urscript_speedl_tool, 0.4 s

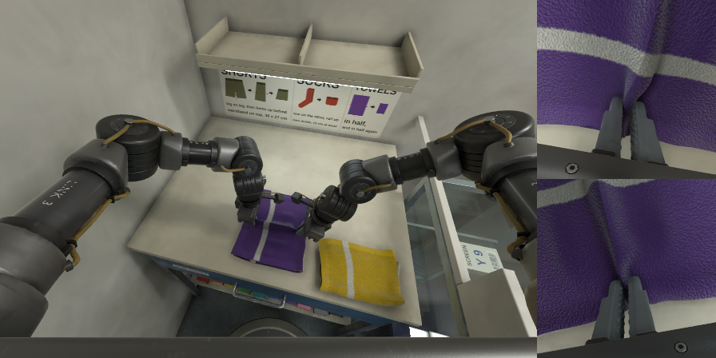R 103 673 322, -33 94 9, 26 -1 97, 7. L -53 674 362, 0 100 0, -26 0 -97, 10. Base. Head 0 52. Camera 833, 0 78 62, 100 0 0

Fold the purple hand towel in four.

speedl(in_tool([0.029, 0.008, -0.082, -0.06, 0.00, -0.02]), a=5) # right
rq_move(255) # right
speedl(in_tool([0.001, -0.009, -0.091, 0.09, -0.02, 0.00]), a=5) # left
rq_move(243) # left
set_base([0.000, 0.000, 0.000])
set_head([0.00, 0.00])
